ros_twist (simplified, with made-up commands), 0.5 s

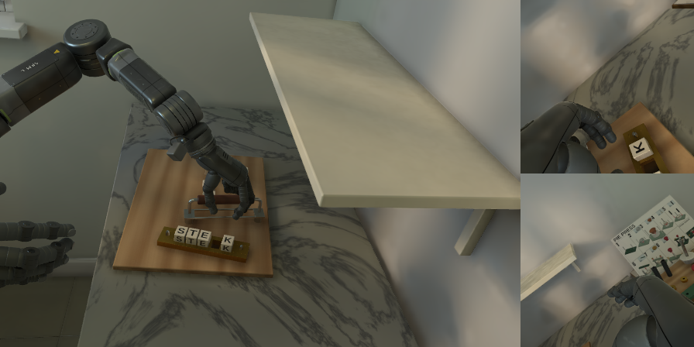R 371 -137 349, 52 78 -34, 83 -56 -1, 96, tips 15 -12 123, 21 106 124, 4 106 125, -13 107 122, -28 104 102. L 595 188 101, 1 -9 -100, -100 9 -2, 32, tips 15 -23 124, 24 -70 125, 6 -71 125, -10 -40 66, -21 -39 60. Base. Camera 578 -512 691, 9 82 -57, 99 -2 13

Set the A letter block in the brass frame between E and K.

right_twist: {linear: {x: -0.001, y: 0.002, z: 0.000}, angular: {x: 0.00, y: 0.00, z: 0.00}}
right_gripper: {position: 0.096}
right_thumb: {thumb_x: 0.000, thumb_y: 0.000, thumb_z: 0.000}
right_index: {index_x: 0.000, index_y: 0.000, index_z: 0.000}
right_middle: {middle_x: 0.000, middle_y: 0.000, middle_z: 0.000}
right_ring: {ring_x: 0.000, ring_y: 0.000, ring_z: 0.000}
right_little: {little_x: 0.000, little_y: 0.000, little_z: 0.000}
left_twist: {linear: {x: -0.050, y: 0.188, z: 0.009}, angular: {x: -0.18, y: -0.19, z: 0.65}}
left_gripper: {position: 0.033}
left_thumb: {thumb_x: 0.000, thumb_y: 0.000, thumb_z: 0.000}
left_index: {index_x: 0.000, index_y: 0.000, index_z: 0.000}
left_middle: {middle_x: 0.000, middle_y: 0.000, middle_z: 0.000}
left_ring: {ring_x: 0.000, ring_y: 0.000, ring_z: 0.000}
left_little: {little_x: 0.000, little_y: 0.000, little_z: 0.000}
cmd_vel: {linear: {x: 0.000, y: 0.000}, angular: {z: 0.000}}
